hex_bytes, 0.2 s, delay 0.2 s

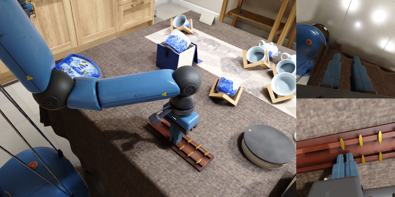R 109 572 465, 0 100 1, 69 0 -73, 5. L -552 526 1048, 0 100 0, 57 0 82, 22. Base. Camera 1383, 3 66 75, 100 -4 0

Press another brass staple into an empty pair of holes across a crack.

7F97E8736800800800FFF800800800800800800C37800800800
